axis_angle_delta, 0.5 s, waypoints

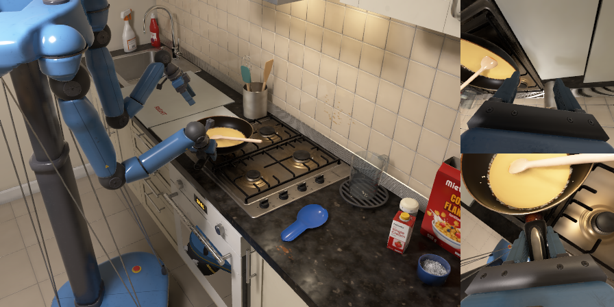R 475 29 93, 19 54 -82, 94 -33 0, 38. L 417 393 172, 50 -2 -87, 3 100 0, 70. Base. Camera 458 -1449 1066, 6 84 -55, 100 -8 -2

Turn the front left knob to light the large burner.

right position: -0.1 0.1 -0.5; rotation: 0.95 -0.31 0.00 1.7; gripper: 2.8
left position: -0.1 0.0 0.1; rotation: 0.07 -1.00 0.01 0.1
base: 0.0 0.0 0.0
